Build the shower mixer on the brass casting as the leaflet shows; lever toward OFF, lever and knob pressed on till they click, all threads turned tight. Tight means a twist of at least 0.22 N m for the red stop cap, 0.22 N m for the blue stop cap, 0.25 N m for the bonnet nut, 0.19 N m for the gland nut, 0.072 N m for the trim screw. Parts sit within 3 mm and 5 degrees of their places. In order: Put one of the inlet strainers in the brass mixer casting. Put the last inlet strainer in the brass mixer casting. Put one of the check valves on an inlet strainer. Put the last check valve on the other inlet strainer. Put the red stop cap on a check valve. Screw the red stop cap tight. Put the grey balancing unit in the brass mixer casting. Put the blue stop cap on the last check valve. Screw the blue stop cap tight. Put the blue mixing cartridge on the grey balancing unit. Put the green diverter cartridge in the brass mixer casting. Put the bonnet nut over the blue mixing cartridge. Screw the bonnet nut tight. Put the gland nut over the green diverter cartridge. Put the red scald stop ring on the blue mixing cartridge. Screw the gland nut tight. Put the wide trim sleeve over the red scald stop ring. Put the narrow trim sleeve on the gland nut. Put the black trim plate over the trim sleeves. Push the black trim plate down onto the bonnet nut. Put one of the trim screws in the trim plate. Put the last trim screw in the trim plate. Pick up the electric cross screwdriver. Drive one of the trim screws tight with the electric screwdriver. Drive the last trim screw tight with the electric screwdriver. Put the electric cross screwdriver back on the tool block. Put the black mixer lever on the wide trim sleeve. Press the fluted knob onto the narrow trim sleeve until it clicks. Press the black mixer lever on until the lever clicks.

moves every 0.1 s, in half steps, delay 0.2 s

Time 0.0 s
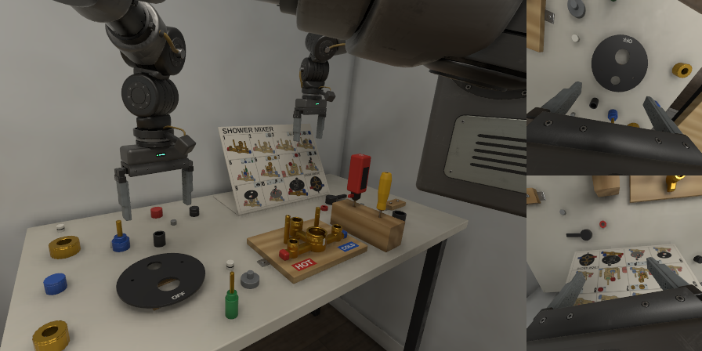C517 R540541487500600500426500432110e599455478 L452563380500600500426500432110e453471324

hold
B505500500
B518500500
B533500500
B544500500
B544500501
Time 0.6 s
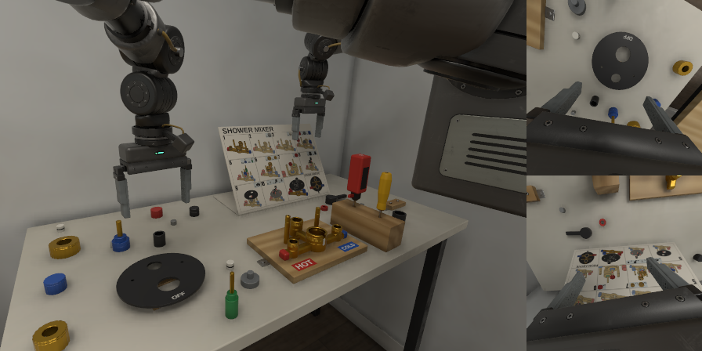C517 R539540489499600501426500432110e598455480 L450562382500600501426500432110e451471326

B536500501
B520500500
hold
hold
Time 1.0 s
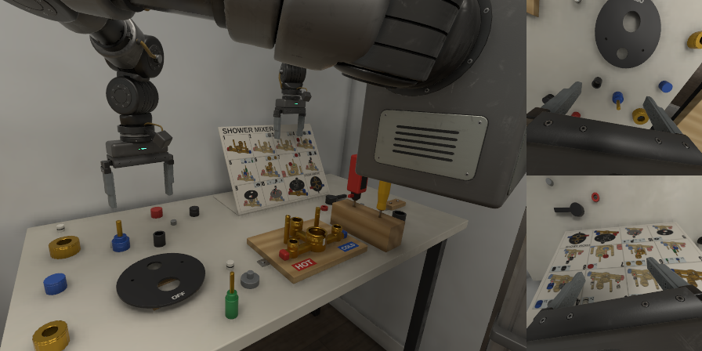C517 R525543504501600499426500432110e586456493 L436564397501600499426500432110e439471338

hold
hold
hold
hold
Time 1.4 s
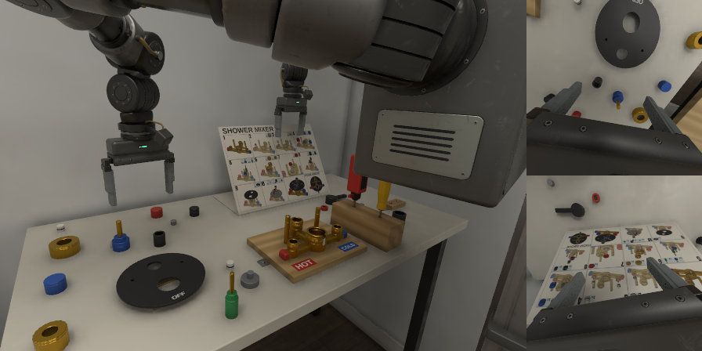C517 R527540501500600500426500432110e587455495 L438562394500600500426500432110e438470338

hold
hold
R508492492
hold
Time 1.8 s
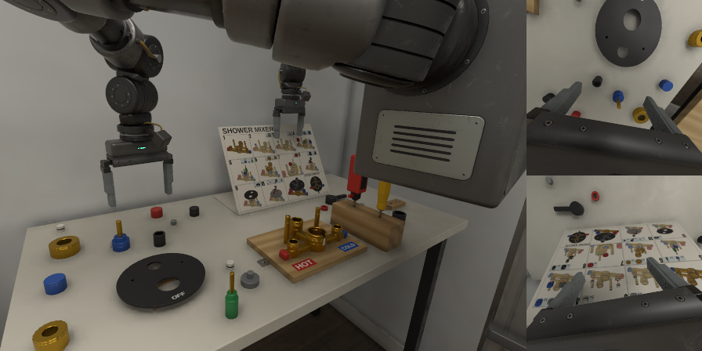C517 R525542503501600499426500432110e585456494 L436564397501600499426500432110e438471339

R503500499500500500494 L503498499500500500491
R510512502500496500500 L497510518500510500500
R528524496500492500484 L498520536500526500473
R556534486500486500500 L502530562500548500500
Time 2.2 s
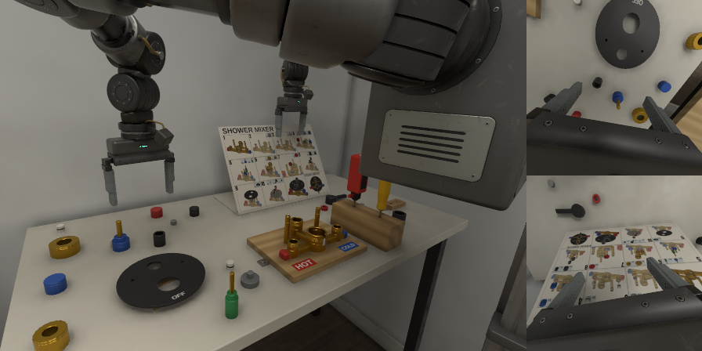C517 R527541502500600500426500432110e585455494 L438563395500600500426500432102e438471339

R578544480500480500489 L510536586500568500476
R591552479500476500500 L510544602500580500500
R597560480498474499488e578524532 L507550609500584500476e540522618
R598562478498474499500e577526528 L504552610502586501500e548524620
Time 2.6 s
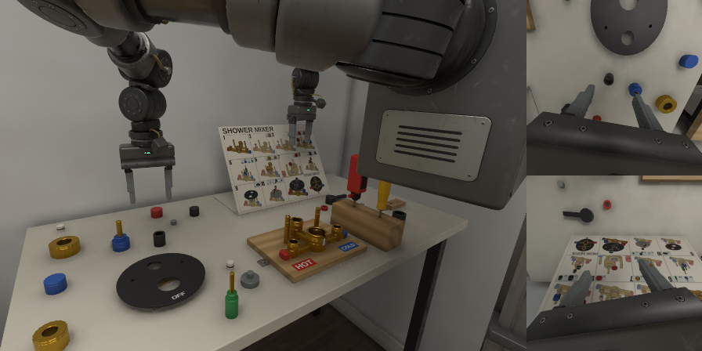C517 R538548499500600501434500425084e594458499 L438569409501600500407501463063e440474351

R597560475498474499489e574528524 L503550607501586503484e558532615
R598558474500474500500 L505552593501576503500e554552598
R600560474500474500489 L506556578502562501500e552564582
R600560474500472500500 L503554549502540501500
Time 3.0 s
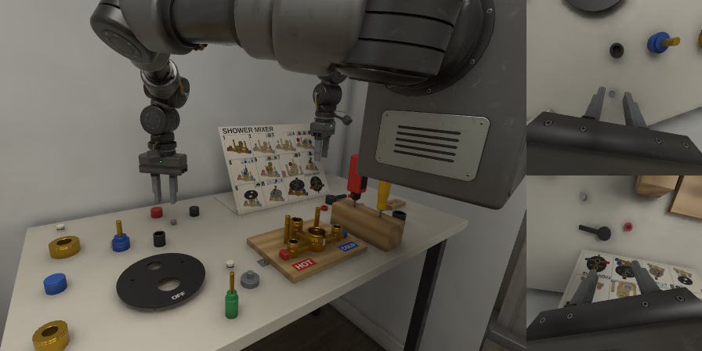C517 R557561495500600500449500414061e609463505 L439579430500600499402500520033e449479374

R597560475498474499489 L500542522502518501500
R595558475500474500500 L497526503
R598560474500474500493e585566505 L498510499500500500500
R585560477500476500500e582574502
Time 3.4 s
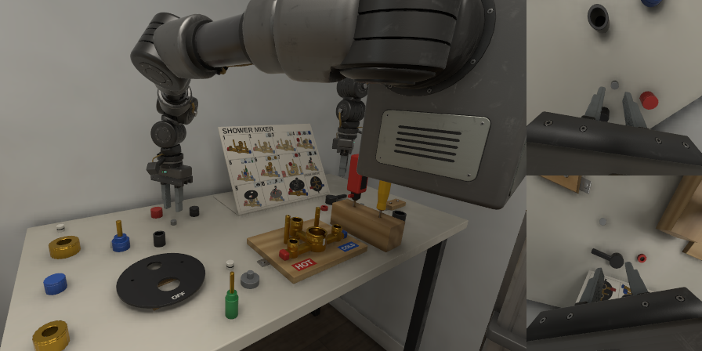C517 R577573490500600500466500406039e624471508 L439589439500600500410500544033e458490387

R572564484500482500500e564566498
R544556492500488500500
R517542496
R501524498
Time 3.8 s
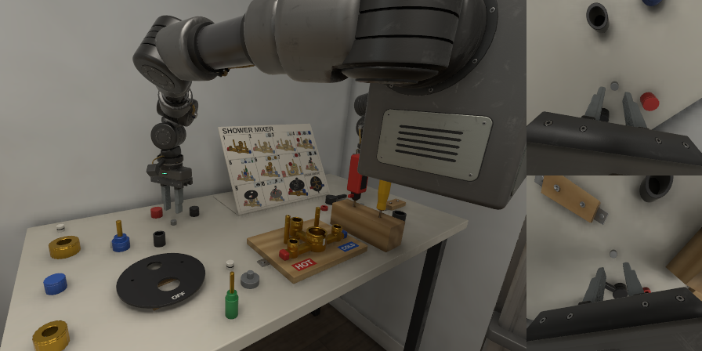C517 R592584486500600500479500402032e639484509 L439589439500600500410500543033e458491387

hold
R500500500
hold
hold
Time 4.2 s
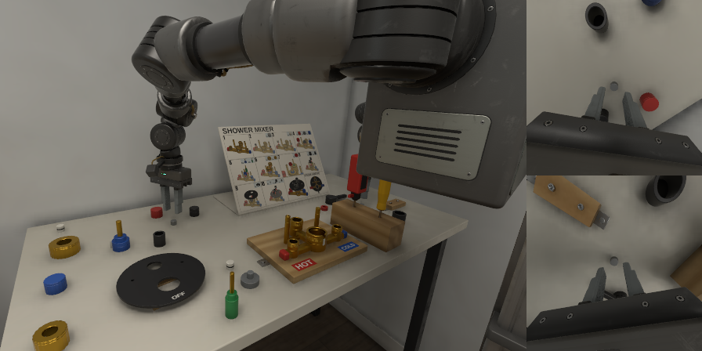C517 R594590486500600500482500402032e640488509 L439590439500600500410500543033e458491387

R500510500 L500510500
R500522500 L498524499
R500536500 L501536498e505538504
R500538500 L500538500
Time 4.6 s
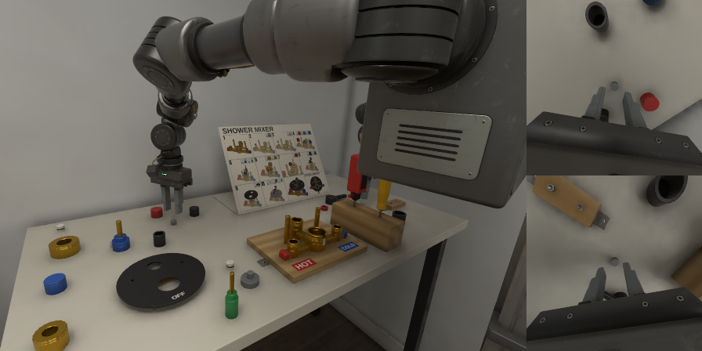C517 R594591486500600500481500402032e641488509 L439591439500600500410500543033e458491387

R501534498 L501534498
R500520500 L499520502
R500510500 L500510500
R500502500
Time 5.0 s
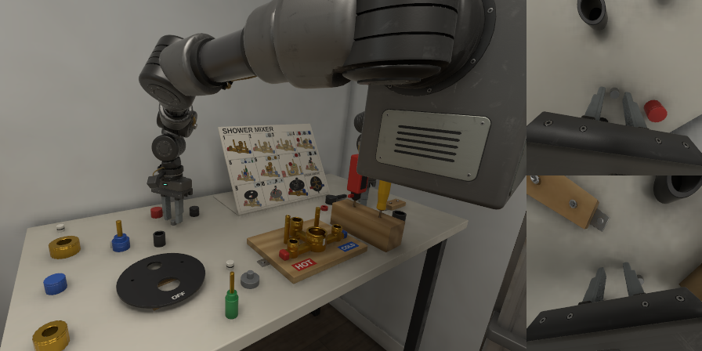C517 R594598486500600500481500402032e639493508 L439598439500600500410501543033e460498388

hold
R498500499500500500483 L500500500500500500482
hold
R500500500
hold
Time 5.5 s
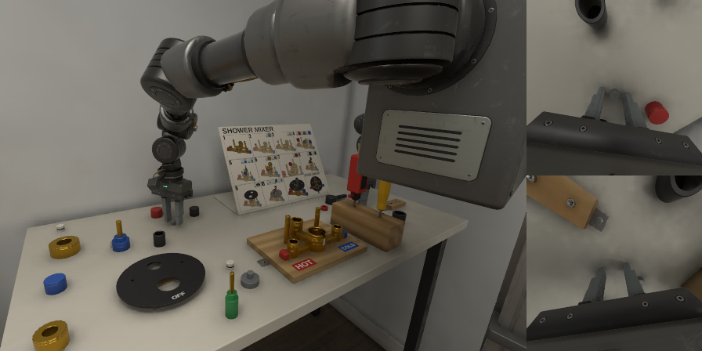C517 R594598486500600500481500402032e639494508 L439598439500600500410500543033e460499389

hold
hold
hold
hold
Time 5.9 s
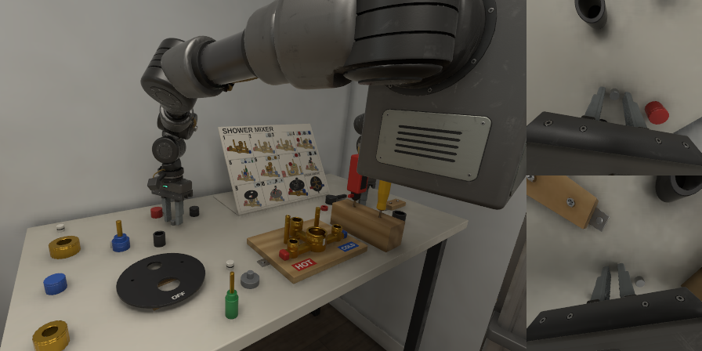C517 R594598486500600500481500402015e639494508 L439598439500600500410500543031e460499389

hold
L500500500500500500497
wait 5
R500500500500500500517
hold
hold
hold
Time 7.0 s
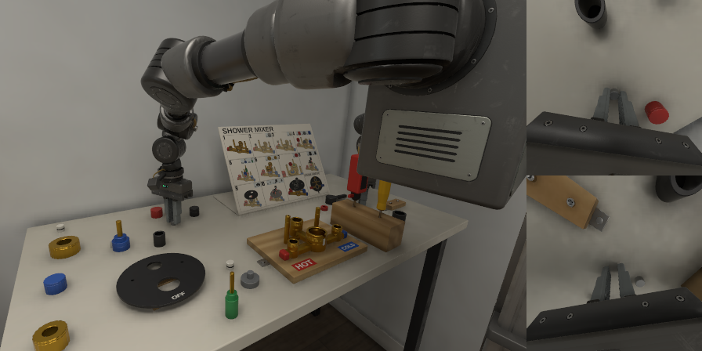C517 R594598486500600500481500402015e639494508 L439598439500600500410500543016e461499389

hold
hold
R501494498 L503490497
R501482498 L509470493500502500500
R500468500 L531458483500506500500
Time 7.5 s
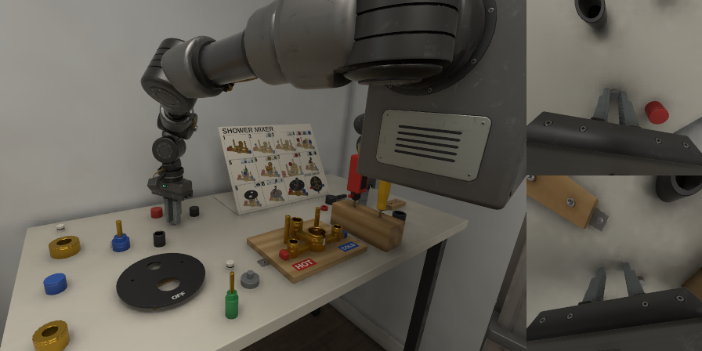C517 R594598486500600500481500402032e639494508 L439598439500600500410500543016e461499389

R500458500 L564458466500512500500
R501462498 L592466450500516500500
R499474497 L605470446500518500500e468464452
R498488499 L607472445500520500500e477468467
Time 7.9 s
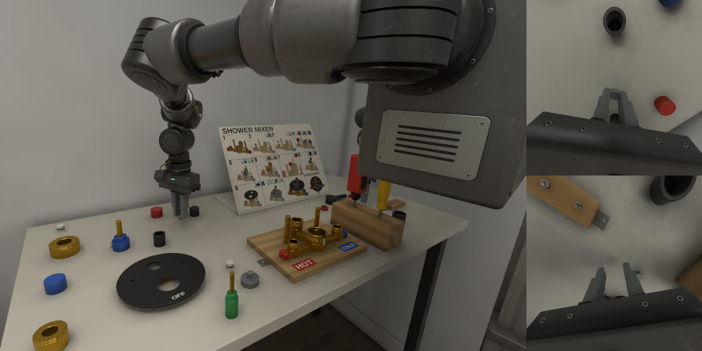C517 R594592486500600500481500402032e640491508 L448591435500600500412500548016e455492383

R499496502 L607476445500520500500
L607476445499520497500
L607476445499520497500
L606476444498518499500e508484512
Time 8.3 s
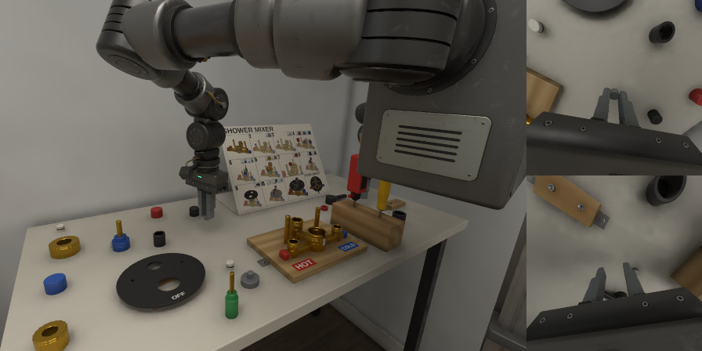C517 R594590486500600500481500402032e641489508 L469586424499600501420499560016e450486375

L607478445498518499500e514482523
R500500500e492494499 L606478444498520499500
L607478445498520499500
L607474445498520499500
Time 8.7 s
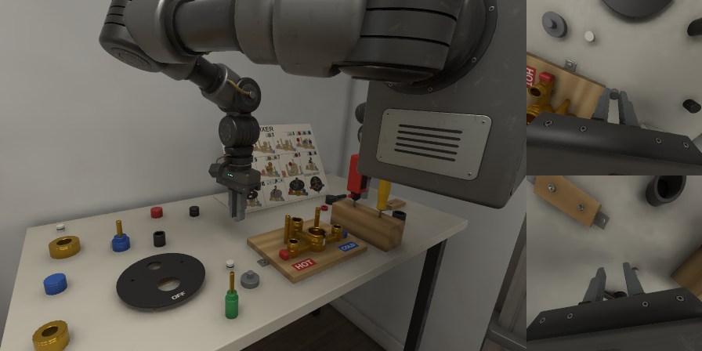C517 R594590486500600500481500402032e641489508 L490581413500600500428499569016e450483376

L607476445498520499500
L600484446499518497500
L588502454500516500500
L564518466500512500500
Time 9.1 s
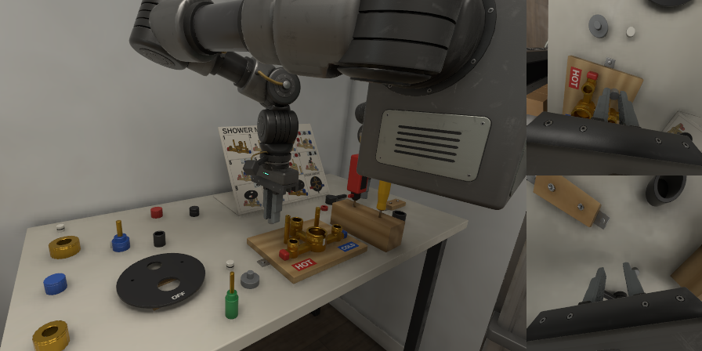C517 R594590486500600500481500402032e640488509 L511576402499600500438500579016e458481386

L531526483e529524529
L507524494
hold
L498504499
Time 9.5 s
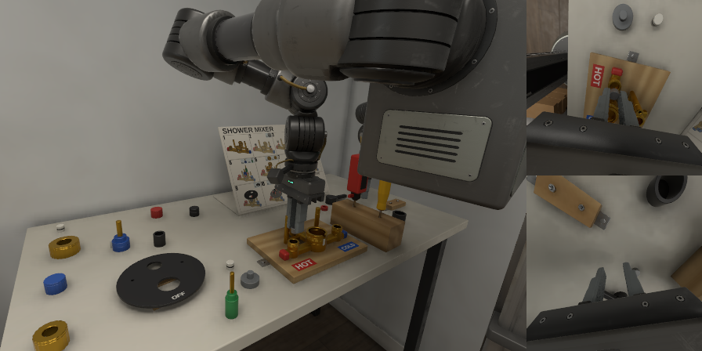C517 R594590486500600500481500402032e640488509 L522579396499600500444499583016e467485397

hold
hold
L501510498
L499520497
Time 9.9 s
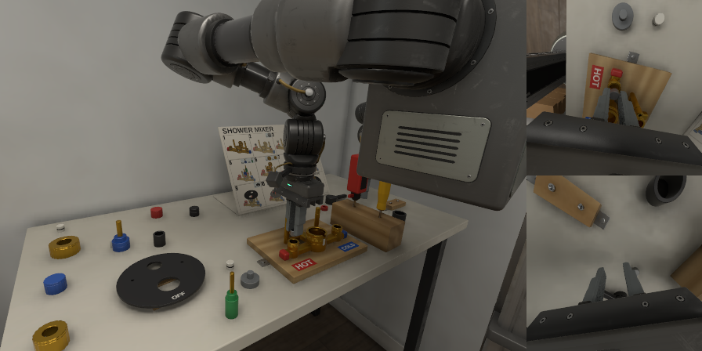C517 R594590486500600500481500402032e640488509 L522580396500600500444500583016e467486397

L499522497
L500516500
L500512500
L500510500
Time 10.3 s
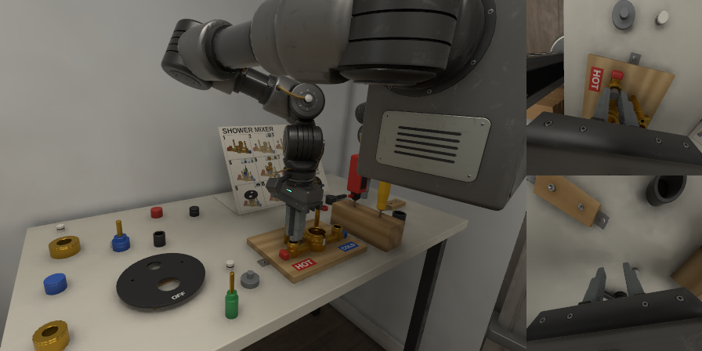C517 R594590486500600500481500402032e640488509 L522584396500600500444500583016e467489397

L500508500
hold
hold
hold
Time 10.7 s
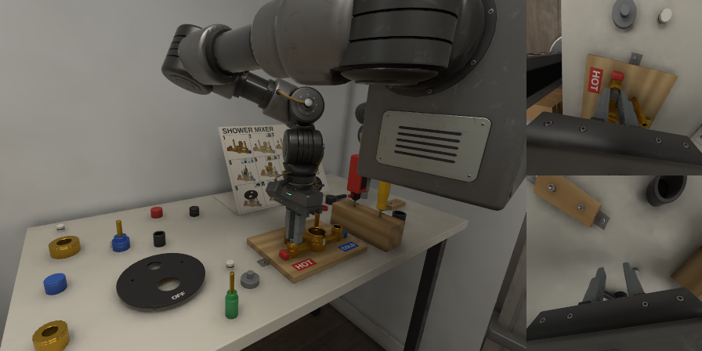C517 R594590486500600500481500402032e640488509 L522586396500600500444500583016e467491396

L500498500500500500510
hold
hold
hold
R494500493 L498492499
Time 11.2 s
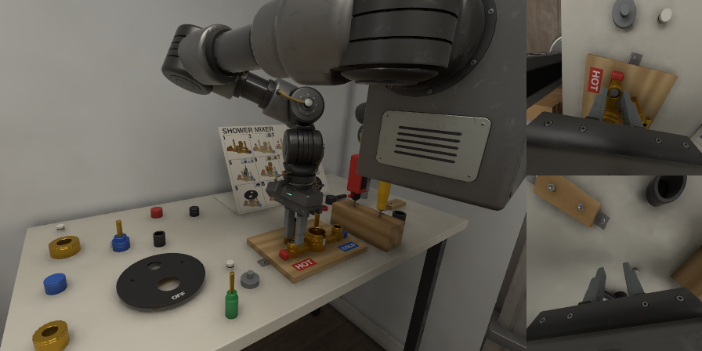C517 R594590486500600500481500402032e640488509 L522586396500600500444500583026e467491396

R482500486 L493480497
R465498475 L471474492
R452498465 L439480485
R453498463 L411492480500500500503
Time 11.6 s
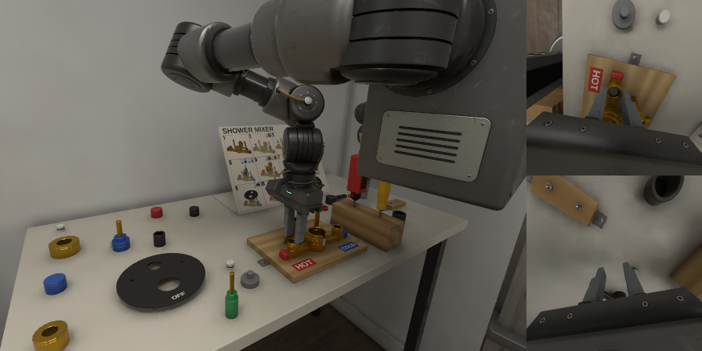C517 R593590485500600500481500402032e638488509 L521584396500600500444500583026e467490396

R464500472 L399502477
R481500483 L399508477500500500505
Re491502501 L401510478e435494386
L413516479
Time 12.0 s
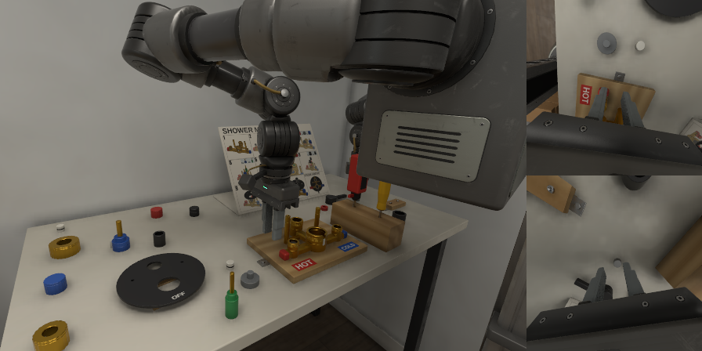C517 R584589478500600500481500402032e627489509 L506582393500600500444500583028e453487381

L431526484
L457534489
L478530495
L496520500500498500500
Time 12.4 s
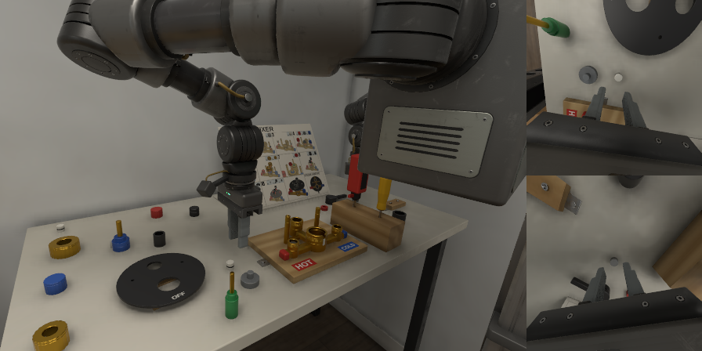C517 R583590478500600500481500402032e625489509 L489585389500600500444500583031e443487361

L502508501
L502502501500500500500
hold
hold
